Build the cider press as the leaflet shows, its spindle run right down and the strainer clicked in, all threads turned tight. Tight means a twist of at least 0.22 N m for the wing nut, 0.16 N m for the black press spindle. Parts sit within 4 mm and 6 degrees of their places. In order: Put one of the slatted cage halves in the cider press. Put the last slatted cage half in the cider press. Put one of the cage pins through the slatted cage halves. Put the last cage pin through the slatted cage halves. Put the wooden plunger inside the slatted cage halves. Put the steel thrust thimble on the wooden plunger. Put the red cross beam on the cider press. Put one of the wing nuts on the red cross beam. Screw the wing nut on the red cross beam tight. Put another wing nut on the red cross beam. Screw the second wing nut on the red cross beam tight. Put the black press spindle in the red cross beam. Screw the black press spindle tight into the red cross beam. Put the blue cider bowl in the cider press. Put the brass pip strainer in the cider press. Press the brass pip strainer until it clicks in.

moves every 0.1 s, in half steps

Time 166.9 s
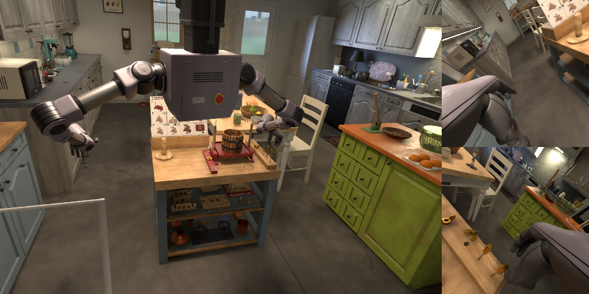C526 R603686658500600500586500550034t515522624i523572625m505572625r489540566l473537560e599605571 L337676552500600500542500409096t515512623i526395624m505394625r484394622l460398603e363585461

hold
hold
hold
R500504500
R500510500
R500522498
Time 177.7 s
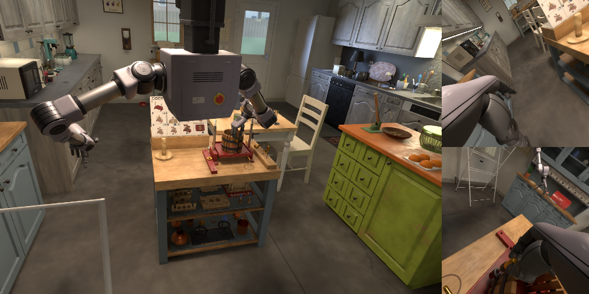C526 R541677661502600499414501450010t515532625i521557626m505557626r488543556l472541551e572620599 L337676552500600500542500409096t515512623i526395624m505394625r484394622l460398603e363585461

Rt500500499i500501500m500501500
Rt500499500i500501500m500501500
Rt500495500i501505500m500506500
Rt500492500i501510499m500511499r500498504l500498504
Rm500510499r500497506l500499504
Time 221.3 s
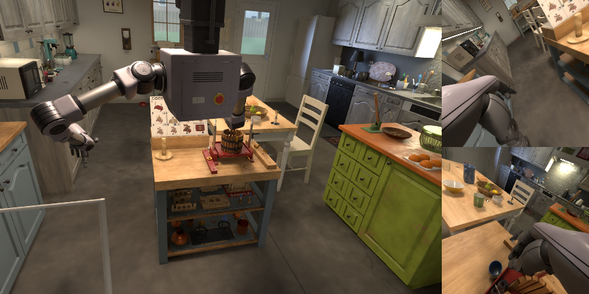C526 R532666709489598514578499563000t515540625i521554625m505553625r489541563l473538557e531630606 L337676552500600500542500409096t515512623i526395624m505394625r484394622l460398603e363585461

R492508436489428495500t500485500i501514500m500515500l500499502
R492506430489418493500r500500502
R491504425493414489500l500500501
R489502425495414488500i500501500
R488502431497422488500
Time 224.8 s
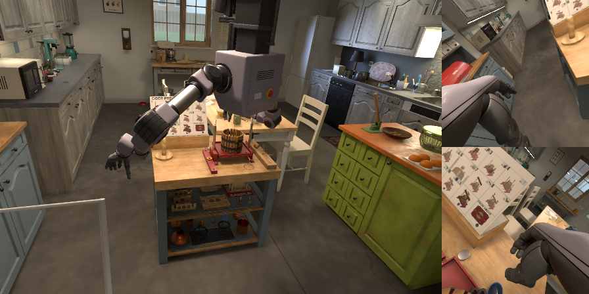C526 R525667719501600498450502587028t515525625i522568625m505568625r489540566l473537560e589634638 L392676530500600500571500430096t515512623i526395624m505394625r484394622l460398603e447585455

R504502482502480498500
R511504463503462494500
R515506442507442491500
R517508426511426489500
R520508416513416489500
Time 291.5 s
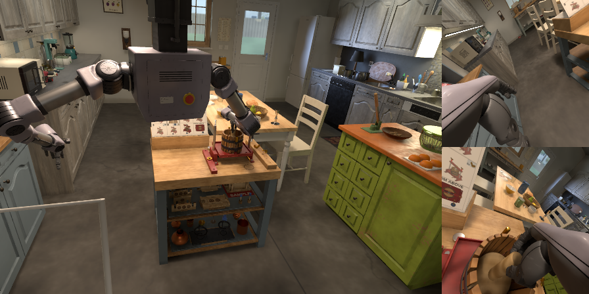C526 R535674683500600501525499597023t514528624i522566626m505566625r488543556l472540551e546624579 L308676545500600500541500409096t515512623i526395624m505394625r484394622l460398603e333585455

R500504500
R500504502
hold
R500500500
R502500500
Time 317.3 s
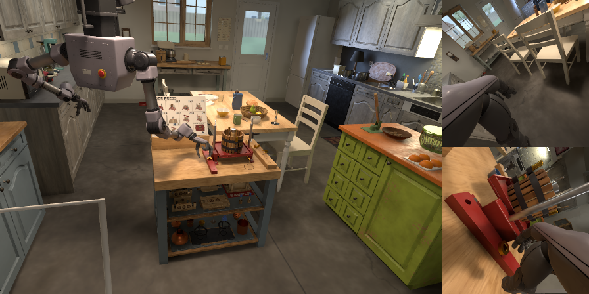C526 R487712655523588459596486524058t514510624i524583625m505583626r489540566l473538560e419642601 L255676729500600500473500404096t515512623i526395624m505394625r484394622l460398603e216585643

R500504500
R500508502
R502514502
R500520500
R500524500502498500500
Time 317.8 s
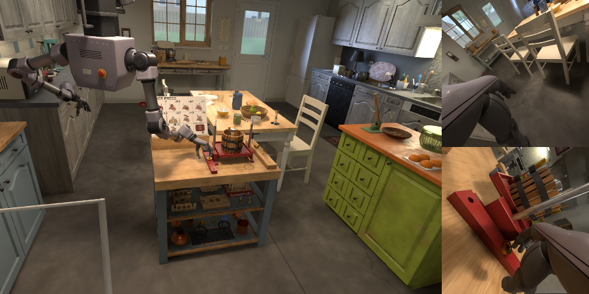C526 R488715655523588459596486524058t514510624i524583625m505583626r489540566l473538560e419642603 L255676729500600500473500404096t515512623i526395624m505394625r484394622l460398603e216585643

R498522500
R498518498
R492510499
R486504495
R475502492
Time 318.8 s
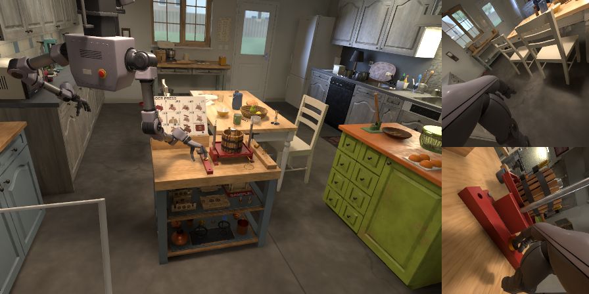C526 R478719653524588460596486525060t514510624i524588625m505583626r489540566l473538560e411643600 L255676729500600500473500404096t515512623i526395624m505394625r484394622l460398603e216585643

R477498492i499490500
R486494495i499490500
R494486499502500502500
R502480500507500505500i499492499
R516478503517498512500i500496499
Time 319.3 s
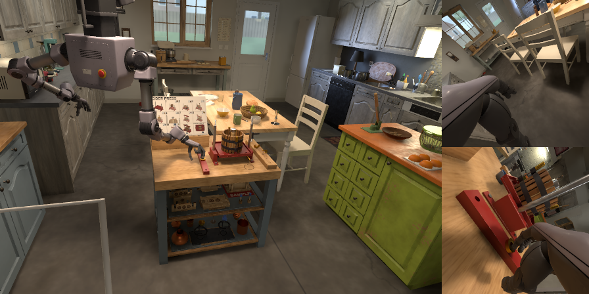C526 R475716652522590462596487524055t514510624i523577625m505583626r489540566l473538560e410642597 L255676729500600500473500404096t515512623i526395624m505394625r484394622l460398603e216585643

R533480507530498517500i500504500
R541486508538498523500i501506501
R543490510542498524500i500505501
R535494509536498521500i500503500
R523496506523498514500
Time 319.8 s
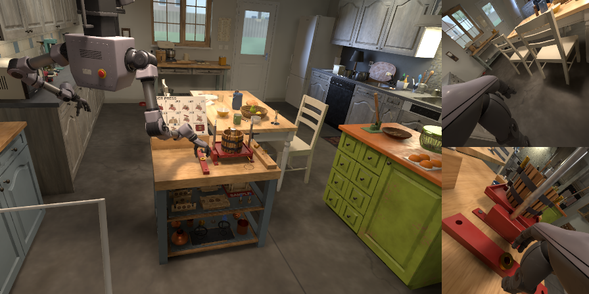C526 R484713656505600492597497524058t514510624i524583626m505583626r489540566l473538560e423638585 L255676728500600500473500404096t515512623i526395624m505394625r484394622l460398603e216585643

R513498505515498509500
R508500503509498505500
R504500502504500502500
hold
hold
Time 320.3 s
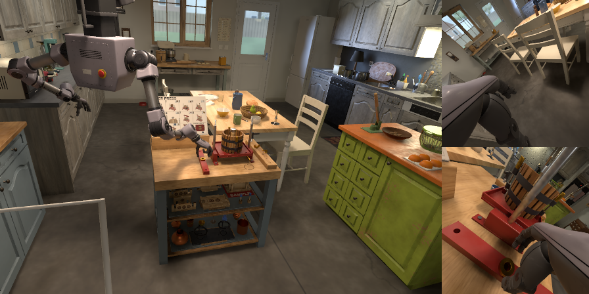C526 R485713657500600500597500524058t514510624i524584625m505583626r489540566l473538560e426636582 L255676729500600500473500404096t515512623i526395624m505394625r484394622l460398603e216585643

hold
hold
R500500498500502500500
R498500496500504500500
R498500496500506500500
R498500498
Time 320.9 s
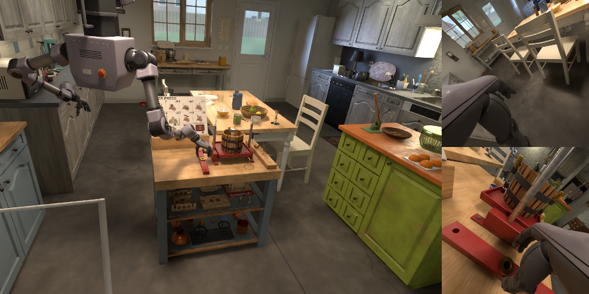C526 R485713656500600500598500522058t514510624i524584625m505583626r489540566l473538560e426636582 L255676728500600500473500404096t515512623i526395624m505394625r484394622l460398603e216585643

hold
hold
hold
R500504500
R500510500
R500522502
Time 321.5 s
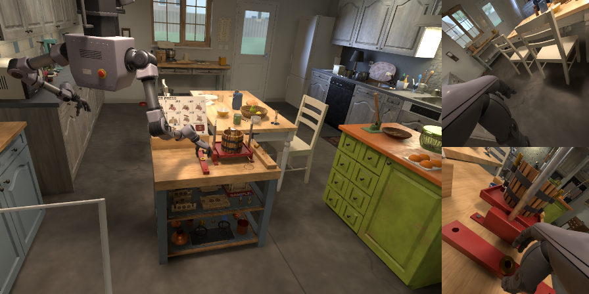C526 R485715656500600500598500521058t514510624i524584625m505583626r489540566l473538560e425636583 L255676728500600500473500404096t515512623i526395624m505394625r484394622l460398603e216585643

R500532502
R498536502
R498534500500502502500
R500524500
R502514500
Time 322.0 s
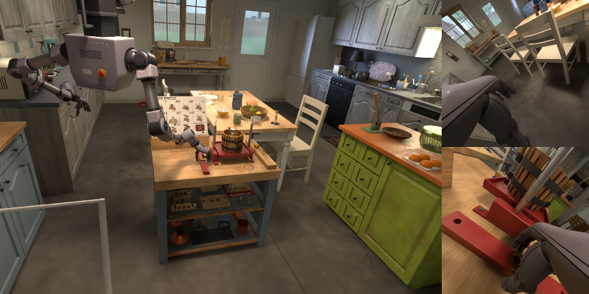C526 R485722656499600500598501520058t514510624i524584625m505583626r489540566l473538560e424638587 L255676729500600500473500404096t515512623i526395624m505394625r484394622l460398603e216585643

R500508500
hold
hold
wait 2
Rt501504500i500496500m500496500
Rt501505500i500495500m500495500
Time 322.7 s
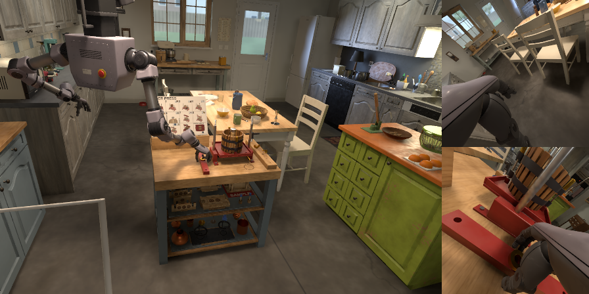C526 R485723656499600500598501520056t515511624i524583625m505582626r489540566l473538560e424638588 L255676729500600500473500404096t515512623i526395624m505394625r484394622l460398603e216585643

Rt500505500i500495500m500494500
Rt500504500i500495500m500494500
Rt500504500i500495500m500494500
Rt500504500i500495500m500494500
Rt500504500i500495500m500494500
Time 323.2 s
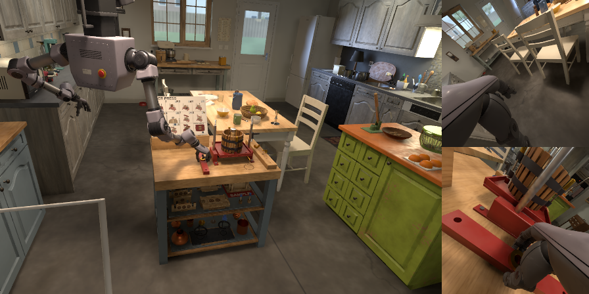C526 R485723656499600500598501520041t515518624i523574625m505573626r489540566l473538560e424638588 L255676729500600500473500404096t515512623i526395624m505394625r484394622l460398603e216585643

Rt500504500i500495500m500499499
Rt500499500i500495500m500500499
Rt501510498i500496499m500493498
Rt503531491i499486496m500482494r500500498l500500498
Rt505547479i498476492m500475489r500500497
R500496498t506551475i498474491m500473488r500500497l500500497
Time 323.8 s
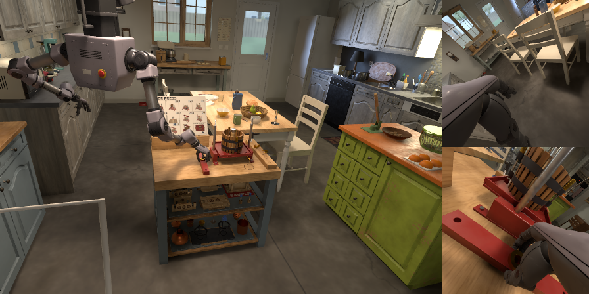C526 R485723656500600500598501520034t515522624i523570625m505571625r489540564l473538558e424638588 L255676729500600500473500404096t515512623i526395624m505394625r484394622l460398603e216585643

R500490498t507551474i498473490m500471487r500500497
R502474500i498472490r500500497l500500498
R504450502500498498500r500500497l500500498
R510426501498496496500i498473490r500501497l500500498
R518404494492492497500
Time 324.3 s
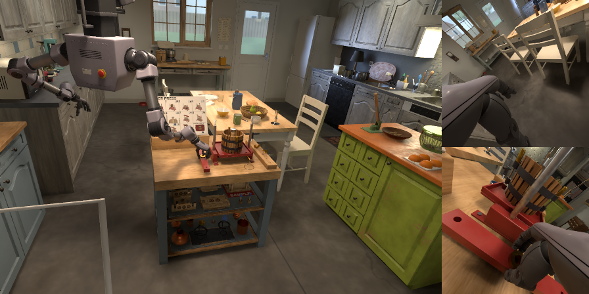C526 R485715656501600499598500522033t514522624i523570625m505570626r488541559l473538555e425637583 L254676729500600500473500404096t515512623i526395624m505394625r484394622l460398603e216585643

R527398491486488497500r500501498l500501498
R537394491482482496500
R543398490475476494500r500501498l500501498
R549398489469472495500
R551402491463470495500
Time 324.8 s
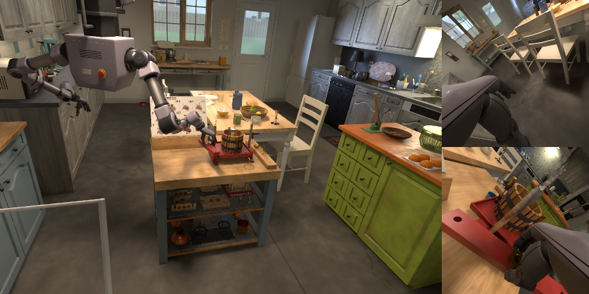C526 R494689652506598481592502538033t515522624i523570625m505570626r488542556l473539552e443626575 L254676728500600500473500404096t515512623i526395624m505394625r484394622l460398603e216585643

R554402493459466496500r500501499l500501499
R554404499458462500500
R557404507454456504500
R556412519455450510500
R553418531458444520500
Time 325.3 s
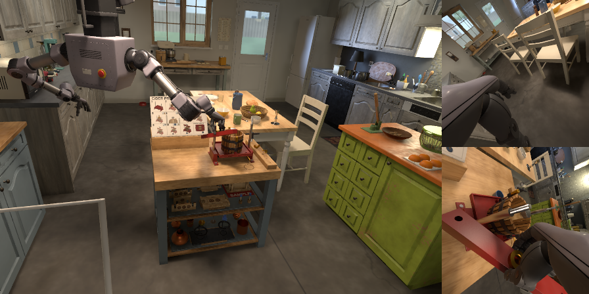C526 R509665651518584449572524566033t515522624i523570625m505570626r488543555l472540551e469606579 L255676728500600500473500404096t515512623i526395624m505394625r484394622l460398603e216585643

R550426540464442527500
R548430546473438533500
R545436548483438538500
R544440546496442539500
R542446546507450537500
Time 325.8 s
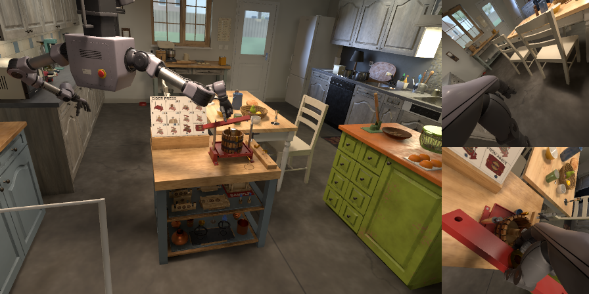C526 R521648662523580445517553583033t515522624i523570625m505570626r488543555l472540551e482591592 L254676729500600500473500404096t515512623i526395624m505394625r484394622l460398603e216585643

R543450548522456538500
R541458552534464537500
R543466552545474534500
R539480553549482530500
R534494547546490522500
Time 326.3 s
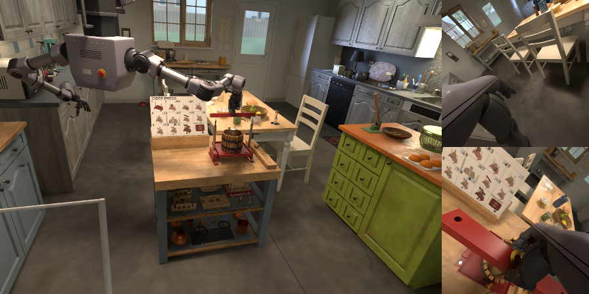C526 R531640676508597478478523595033t515522624i523570625m505570626r488543555l472540551e485587601 L255676728500600500473500404096t515512623i526395624m505394625r484394622l460398603e216585643

R526506538538494515500
R516514523525498508500
R509514513514500503500
R505510506
R502504502502500500500
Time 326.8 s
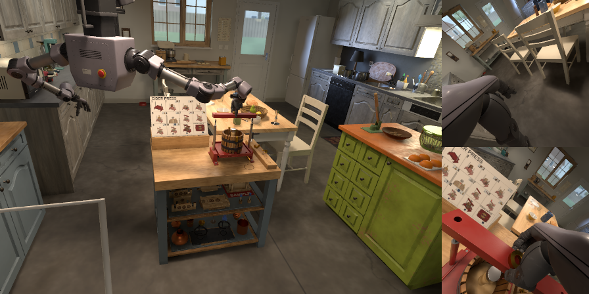C526 R534644683500600499474501597033t515522624i523570625m505570626r488543555l472540551e484591606 L254676728500600500473500404096t515512623i526395624m505394625r484394622l460398603e216585643

hold
R502496500
hold
hold
hold
hold
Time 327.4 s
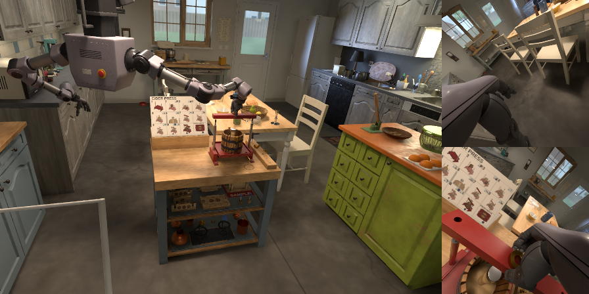C526 R534645683500600500474500597033t515522624i523570625m505570626r488543555l472540551e484591606 L254676728500600500473500404096t515512623i526395624m505394625r484394622l460398603e216585643

R502494502
R504492502
hold
hold
hold
R502494502
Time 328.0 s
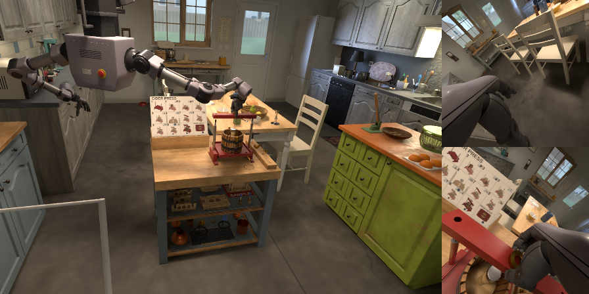C526 R535645683500600499474501597033t515522624i523570625m505570626r488543555l472540551e484592606 L254676728500600500473500404096t515512623i526395624m505394625r484394622l460398603e216585643

R502496502
R502498502
R502500502
R502500504
R502500504
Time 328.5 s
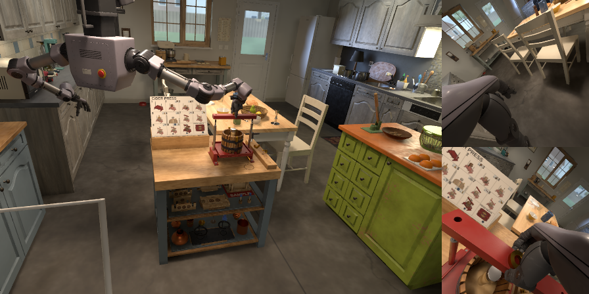C526 R535646683500600499474501597033t515522624i523570625m505570626r488543555l472540551e484593607 L254676728500600500473500404096t515512623i526395624m505394625r484394622l460398603e216585643

hold
hold
hold
R502496502
hold
R502500500
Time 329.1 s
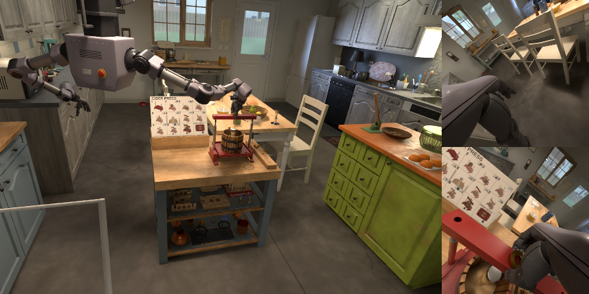C526 R535647684500600500474500597033t515522624i523570625m505570626r488543555l472540551e483593608 L254676728500600500473500404096t515512623i526395624m505394625r484394622l460398603e216585643

R502502500
R502504500
R502502502
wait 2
R502494500
hold
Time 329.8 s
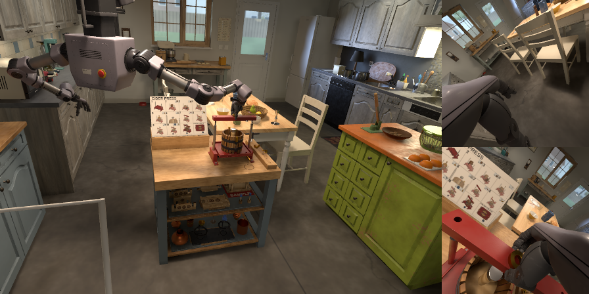C526 R535649683500600499474501597033t515522624i523570625m505570626r488543555l472540551e483594609 L254676728500600500473500404096t515512623i526395624m505394625r484394622l460398603e216585643

hold
hold
R502498502
R502504500
R502514500
R502522500
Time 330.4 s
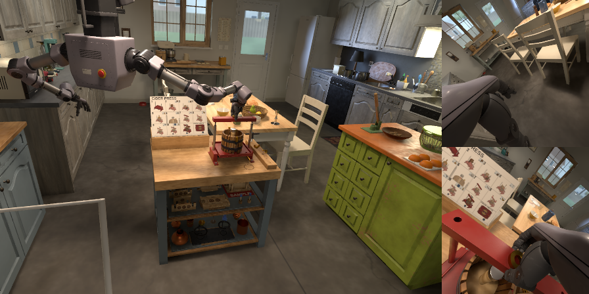C526 R535652683500600499474501597033t515522624i523570625m505570626r488543555l472540551e482595609 L254676728500600500473500404096t515512623i526395624m505394625r484394622l460398603e216585643

R500526502
R500522502
R502516502
R504508502
hold
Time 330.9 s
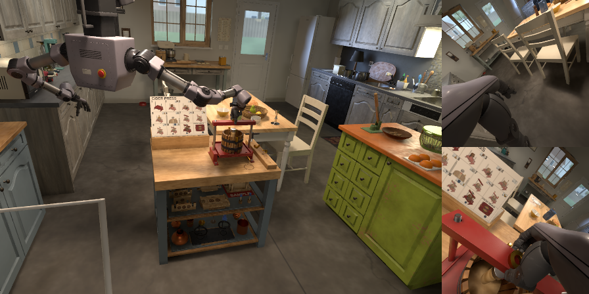C526 R535658683500600500475500597033t515522624i523570625m505570626r488543555l472540551e481599612 L254676728500600500473500404096t515512623i526395624m505394625r484394622l460398603e216585643

R502496500
hold
hold
R502494502
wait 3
R502500502t504529491i499486496m500485495
R502502502t501500500i500499500m500499500
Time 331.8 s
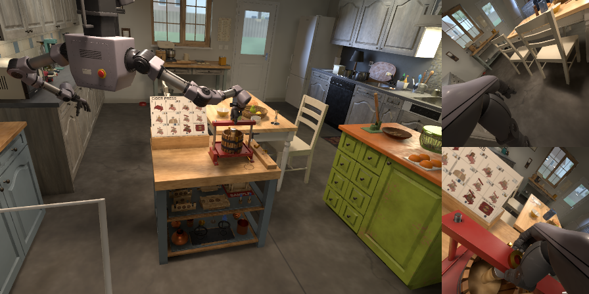C526 R535658683500600500474501597034t515522624i523570625m505570626r488543555l472540551e481599612 L255676728500600500473500404096t515512623i526395624m505394625r484394622l460398603e216585643

R500500500t500499500i500501500m500501500
hold
Rt499501500i500501500m500501500
Ri500501500m500501500
Rt500497499i500505500m500504500r500500501
Rt500493499i501508500m500508499r500498505l500499504
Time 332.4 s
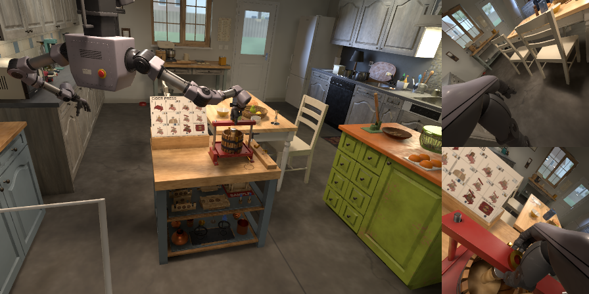C526 R535658684500600500474501597040t515519624i523574625m505574626r488543555l472540551e481599612 L255676728500600500473500404096t515512623i526395624m505394625r484394622l460398603e216585643

Rt500492500i501510500m500509499r500499505
R498502498r500499505l500499505
Rt500499500i500503500m500502500r500499505l500499504
Ri500499500r500499505l500499504
Rm500499500r500499504
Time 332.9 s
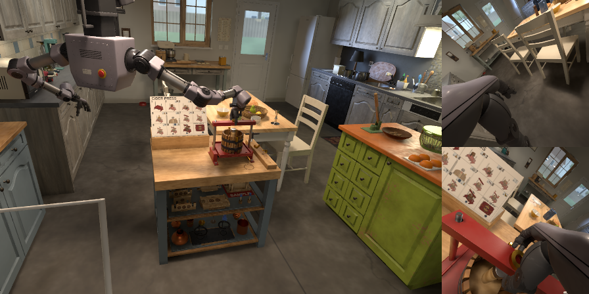C526 R535658683500600499474501597056t515512624i524583625m505582625r489541564l473538558e481599612 L255676728500600500473500404096t515512623i526395624m505394625r484394622l460398603e216585643

Ri500498500
R500496500
R500490500
R500476500
R498456498
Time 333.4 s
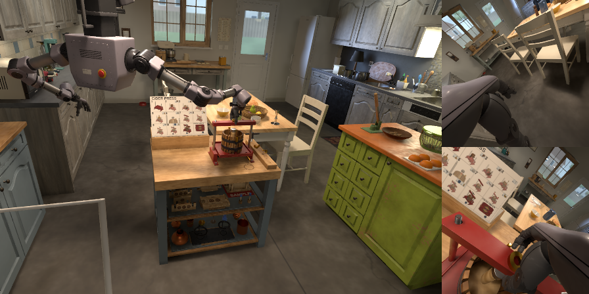C526 R535656683500600500474500597054t515512624i524581625m505582625r489540566l473538559e481598611 L255676729500600500473500404096t515512623i526395624m505394625r484394622l460398603e216585643

R489438493496502502500
R477430490492504505500
R463432489488504505500
R453448490486502503500
R455466492488500503500
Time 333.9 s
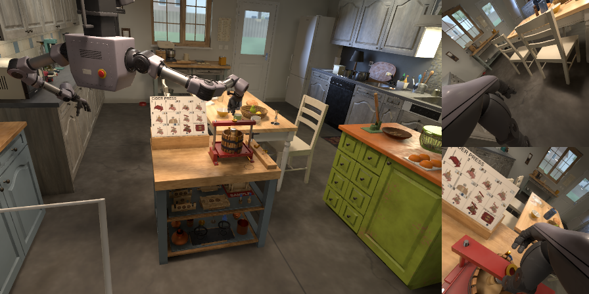C526 R527640681498600492477508597054t515512624i524581625m505582625r489540566l473538559e486585599 L255676729500600500473500404096t515512623i526395624m505394625r484394622l460398603e216585643

R467482495492500503500
R484492497496500502500
hold
hold
hold
hold
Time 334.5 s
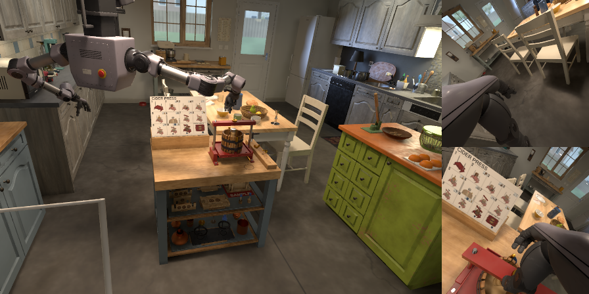C526 R523637680497599488476511597054t515512624i524581625m505582625r489540566l473538559e487580597 L255676729500600500473500404096t515512623i526395624m505394625r484394622l460398603e216585643

hold
Rt500498501i500503501m500495498
Rt500490501i501511501m500482489
Rt501482500i502518500m500469472
Rt501480498i502518498m500470461
Rt500486498i501512498m500483464
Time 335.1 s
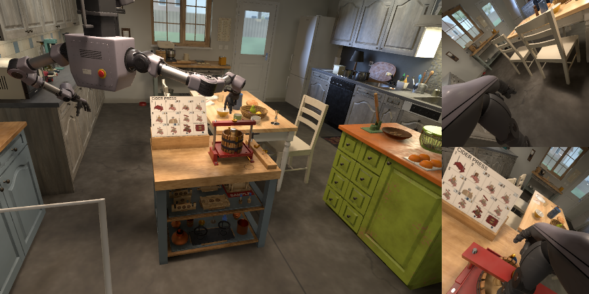C526 R523637680497599488476511597067t515492624i526602625m505546589r489540566l473538559e487580597 L255676729500600500473500404096t515512623i526395624m505394625r484394622l460398603e216585643

hold
hold
Rm500500497
hold
B499496503
B497491508
